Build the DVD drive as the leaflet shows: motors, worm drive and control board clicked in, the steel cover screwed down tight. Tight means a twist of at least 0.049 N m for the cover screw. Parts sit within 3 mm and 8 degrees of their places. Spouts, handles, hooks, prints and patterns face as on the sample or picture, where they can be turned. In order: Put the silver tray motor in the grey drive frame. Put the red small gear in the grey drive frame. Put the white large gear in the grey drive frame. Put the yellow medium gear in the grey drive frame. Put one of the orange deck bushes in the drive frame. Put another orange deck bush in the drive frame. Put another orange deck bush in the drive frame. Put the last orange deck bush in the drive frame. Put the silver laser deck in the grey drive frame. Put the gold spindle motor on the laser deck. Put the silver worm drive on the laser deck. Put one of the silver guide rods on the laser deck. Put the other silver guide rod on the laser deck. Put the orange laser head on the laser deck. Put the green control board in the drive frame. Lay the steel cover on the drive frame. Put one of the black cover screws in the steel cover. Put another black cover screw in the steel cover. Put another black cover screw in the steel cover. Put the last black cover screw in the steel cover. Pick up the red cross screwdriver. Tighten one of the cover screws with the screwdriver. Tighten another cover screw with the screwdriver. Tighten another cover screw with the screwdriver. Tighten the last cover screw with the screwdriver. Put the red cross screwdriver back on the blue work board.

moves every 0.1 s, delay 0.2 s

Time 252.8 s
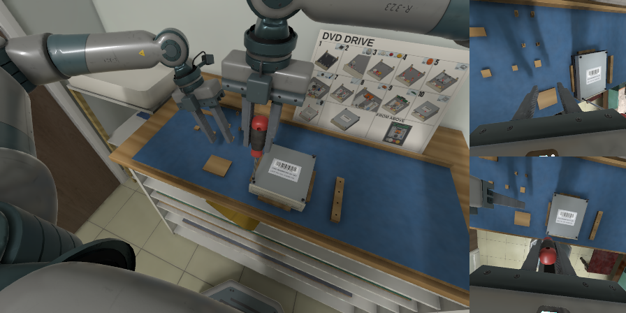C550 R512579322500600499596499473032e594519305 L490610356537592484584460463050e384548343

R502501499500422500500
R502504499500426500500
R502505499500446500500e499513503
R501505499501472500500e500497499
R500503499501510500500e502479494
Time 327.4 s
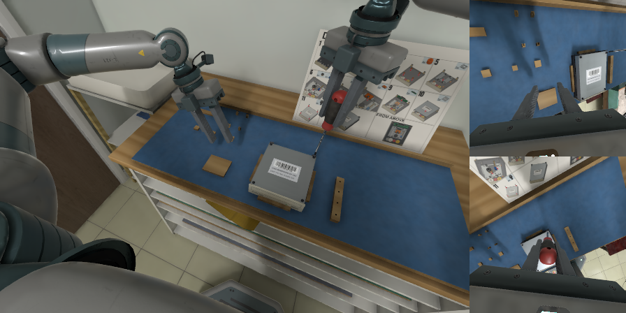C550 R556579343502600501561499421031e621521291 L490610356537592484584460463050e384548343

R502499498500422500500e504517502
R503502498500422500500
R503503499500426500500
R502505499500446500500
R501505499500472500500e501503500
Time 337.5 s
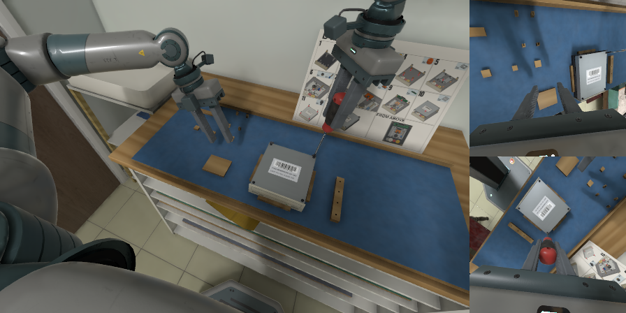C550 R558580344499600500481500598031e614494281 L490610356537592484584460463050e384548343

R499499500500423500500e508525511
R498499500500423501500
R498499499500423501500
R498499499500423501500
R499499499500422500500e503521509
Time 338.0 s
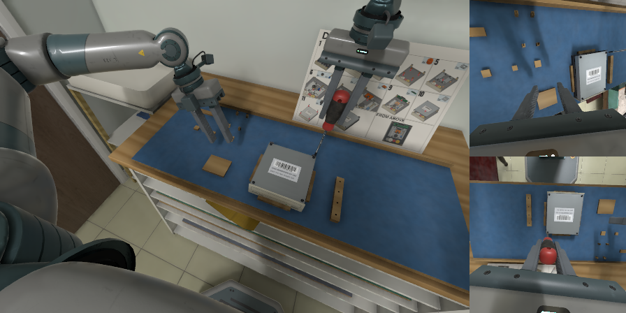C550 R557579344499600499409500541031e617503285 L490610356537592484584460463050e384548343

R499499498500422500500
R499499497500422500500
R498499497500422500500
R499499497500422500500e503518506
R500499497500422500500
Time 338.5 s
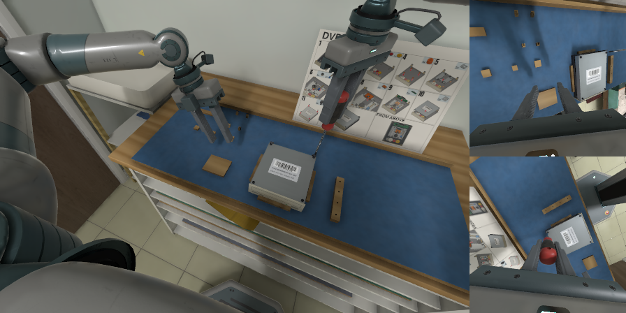C550 R556579344501600498419500441031e619511288 L490610356537592484584460463050e384548343

R500499496500422500500
R501499496499422500500
R501499496499422500500e504517504
R502499497499422500500e504516503
R502499497500422500500
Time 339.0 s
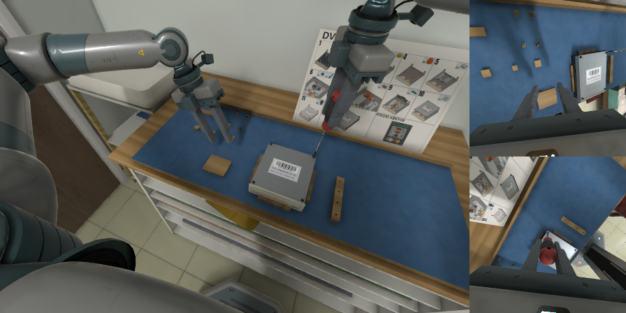C550 R556579344502600500512500401031e621518290 L490610356537592484584460463050e384548343

R502499497500422500500
R502499497500422500500
R502500498500422500500e504516502
R502502498500422500500
R503503499500426500500
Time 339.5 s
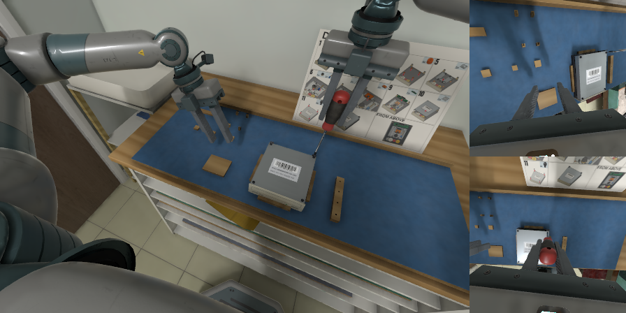C550 R557579343501600501588499452031e623525291 L490610356537592484584460463050e384548343

R502505499500446500500
R501505499500472500500e502506500
R500504499500510500500e500486496
R499502498501542500500e498478495
R499502498501564500500
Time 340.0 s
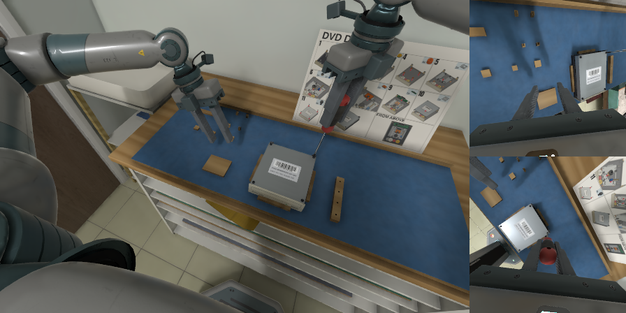C550 R557581343500600501589500545031e624530291 L490610356537592484584460463050e384548343

R498502499501575500500
R499502500500578500500e495485499
R498502501500580500500
R499502501501580500500e494483498
R499502501501580500500
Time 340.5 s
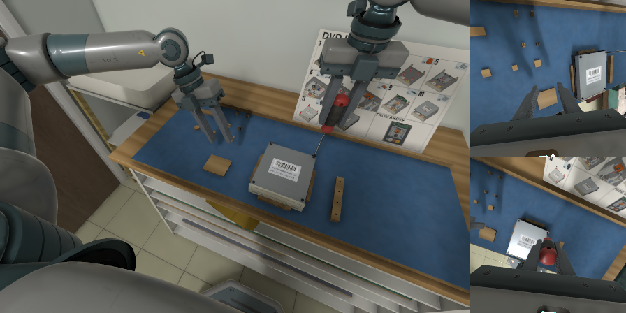C550 R557581343501600501596499473031e623522290 L490610356537592484584460463050e384548343

R499502501501580500500
R500502501501579500500
R500502501501578499500
R501502501501576499500
R501502501501576499500
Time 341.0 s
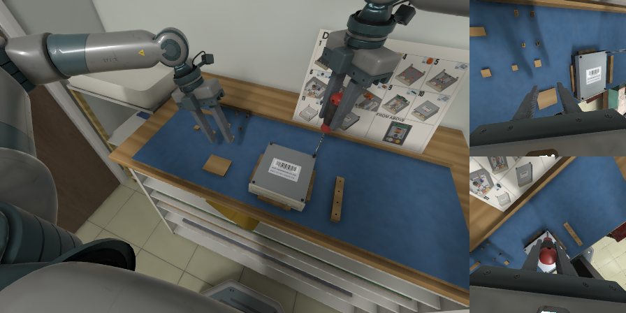C550 R556581344502600499523499403031e620515290 L490610356537592484584460463050e384548343

R502502501501577500500
R503502501501578500500
R503502501501579499500
R503502500501580499500e495481494
R503502500501580499500
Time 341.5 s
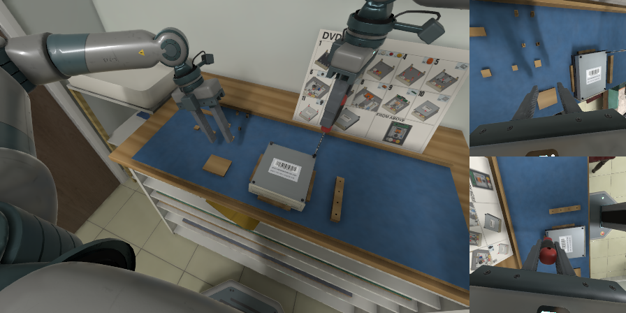C550 R556581344501600498429499430031e619510288 L490610356537592484584460463050e384548343

R503502499501580499500
R503502499501580499500e492477492
R503502498500580499500
R503502498500580499500
R502502497500580499500e486474491
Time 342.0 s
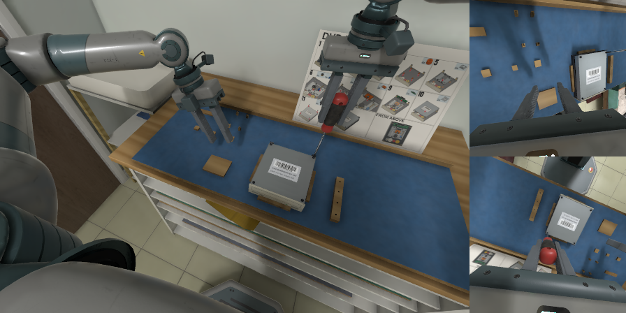C550 R557581345499600498404499529031e617502285 L490610356537592484584460463050e384548343

R502502497500578499500
R502502497500561499500
R501502498500538499500
hold
hold
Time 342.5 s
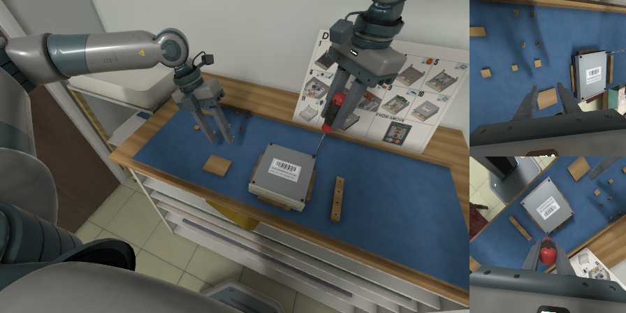C550 R558581344498600500475500597031e612492281 L490610356537592484584460463050e384548343

hold
R501502498501501500500
hold
hold
R501498499500498500500
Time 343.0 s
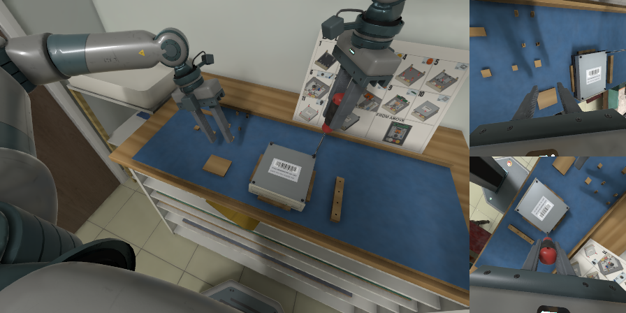C550 R558581344499600500490500600031e611491281 L490610356537592484584460463050e384548343

R501496499500491500500
R501494500500472500500
R500494500500450500500
R500495500500434500500
R499498500500426500500e511526511
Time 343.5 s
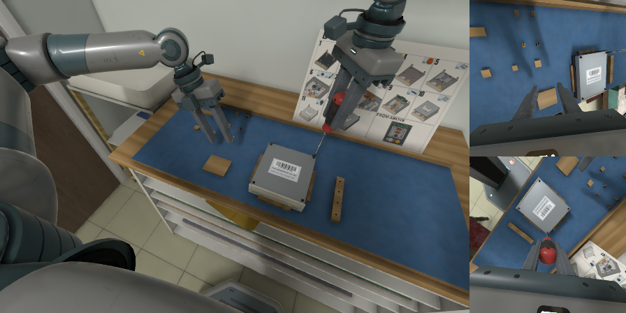C550 R558580344498600500481500598031e612491280 L490610356537592484584460463050e384548343

R499498501500424501500
R499499500500423501500
R498499499500423501500e507524511
R498499499500422500500
R498499498500422500500
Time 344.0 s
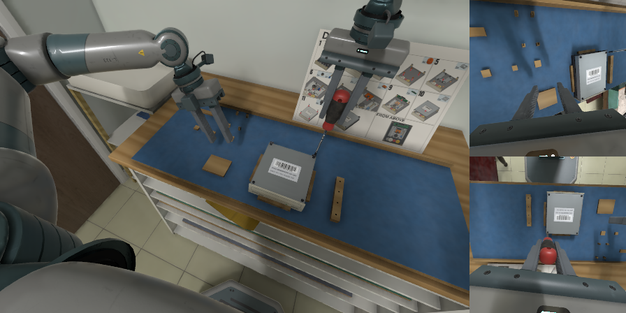C550 R557579345499600498409500541031e616500284 L490610356537592484584460463050e384548343

R498499498500422500500
R499500497500422501500e505522508
R499499497500422501500
R499499497500422501500
R500499497500422500500
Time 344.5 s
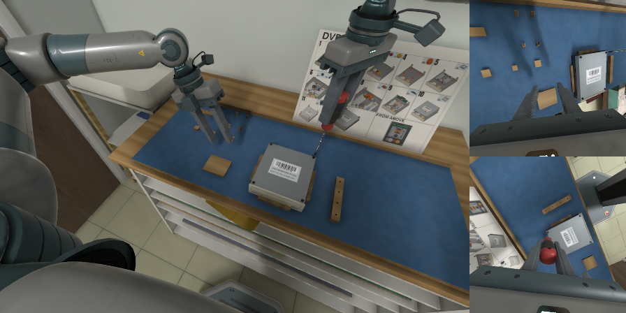C550 R556579344501600498414500450031e618509288 L490610356537592484584460463050e384548343

R500499496500422500500e504518505
R501499496500422500500e504516504
R501499496500422500500
R501499497500422500500
R502500497500422500500
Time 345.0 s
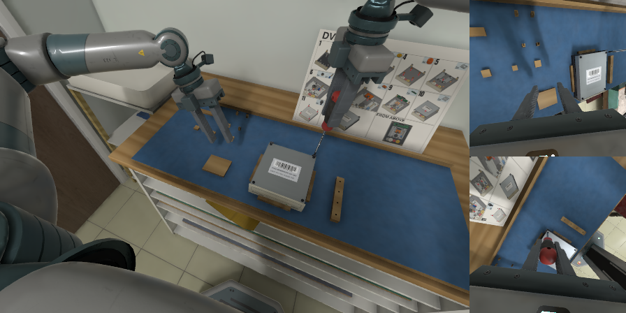C550 R556579344502600500512499401031e620516289 L490610356537592484584460463050e384548343

R502499497500422500500
R503499497500422500500e505517502
R503499498500422500500
R503501499500422500500
R502504499500426500500
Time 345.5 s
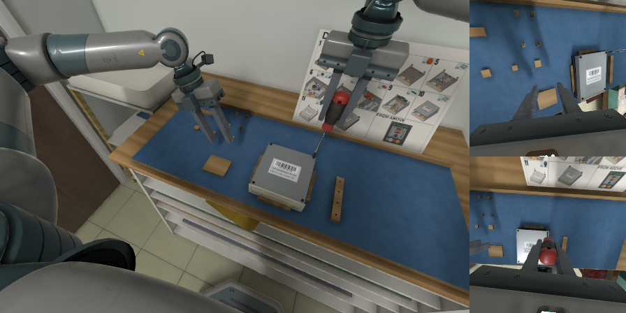C550 R556579343501600501593500462031e623523290 L490610356537592484584460463050e384548343

R502505499500446500500e502513502
R501505499500473500500
R500503498500511500500
R499502498501542500500
R498502498501564500500
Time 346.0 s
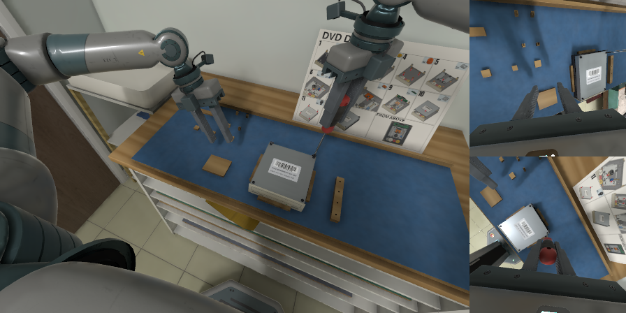C550 R557581343500600501589500545031e624529291 L490610356537592484584460463050e384548343

R498502499500574500500e497488499
R498502500500578500500
R498502500500580500500
R499502500501580500500
R499502501501580500500e495484498
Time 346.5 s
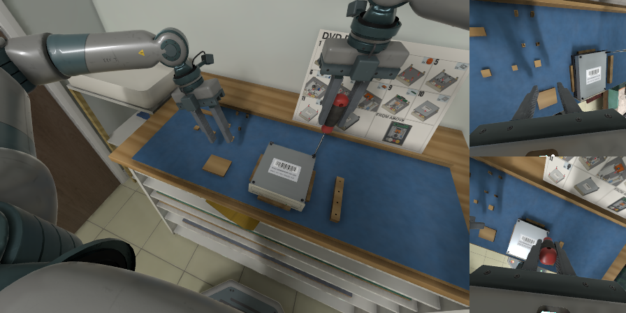C550 R557581343501600501596499473031e623525291 L490610356537592484584460463050e384548343

R499502501501580500500
R500502502501580500500
R500502502501580499500
R501502502501580500500
R501502501501580499500e496484496
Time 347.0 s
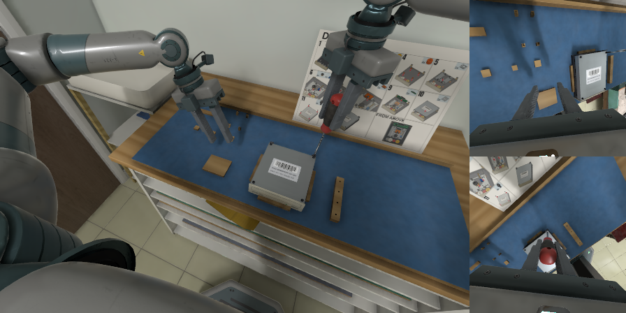C550 R556581344502600499523499403031e621518290 L490610356537592484584460463050e384548343

R502502501501580499500
R502502501501580499500
R503502501501580499500e495481494
R503502500501581499500
R504502500501581499500
